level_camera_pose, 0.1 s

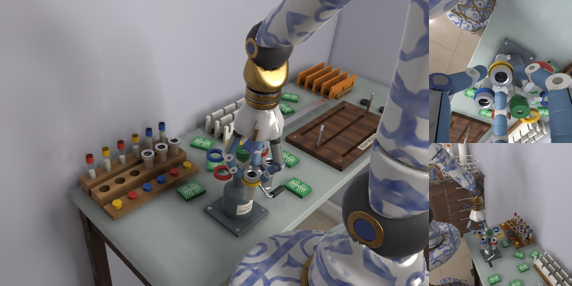R 98 472 578, 1 100 1, -71 0 71, 39, tips 0 -28 147, 24 13 147, -24 14 147. Base. Camera 653, 3 58 81, 100 -5 0
R525618394501600501429500571039t500500500i500500500m500500500 B500500500

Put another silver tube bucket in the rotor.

R523610396501600501429500571039
